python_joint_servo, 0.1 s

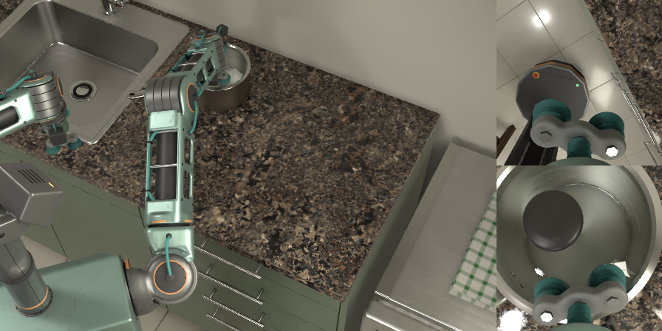R joints 120 13 -25 62 -20 -36 15, 713 -491 108, 33 -12 -94, -36 -93 -1, 40. L joints 140 -12 62 77 61 -56 2, 478 -87 260, 0 0 -100, 0 -100 0, 40. Torso joints 695. Camera -663 -250 1615, 57 -13 -81, -27 -96 -4
right.servo_j([2.095, 0.219, -0.441, 1.083, -0.346, -0.620, 0.268])
right.gripper.move(0.040)
left.servo_j([2.445, -0.216, 1.079, 1.352, 1.057, -0.977, 0.041])
left.gripper.move(0.040)
torso.move(0.695)

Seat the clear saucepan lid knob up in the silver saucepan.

right.servo_j([2.108, 0.215, -0.445, 1.097, -0.347, -0.618, 0.266])
left.servo_j([2.445, -0.215, 1.080, 1.354, 1.058, -0.976, 0.042])
